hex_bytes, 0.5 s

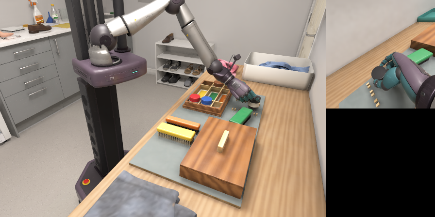R 434 480 915, 76 63 13, 17 0 -99, 29, tips 14 16 124, 15 76 125, 6 43 65, -10 41 58, -21 41 52. Base. Camera 1359, 0 51 86, 100 0 0

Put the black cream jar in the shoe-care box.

8138027E9800800800DA380080080080080080080080D7ED80280C7F77FA80D7F7800800800
